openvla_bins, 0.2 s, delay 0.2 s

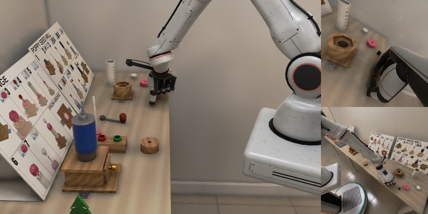R -28 -27 1403, -11 87 49, 16 -47 87, 14, tips 24 42 154, 24 92 157, 9 61 105, -14 57 93, -30 56 84. Base. Camera 606, 2 -89 -45

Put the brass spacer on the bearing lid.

128 129 128 128 128 128 12 128 129 128 128 126 128 128 128 128 128 128 128 128 128 128 128 128 128
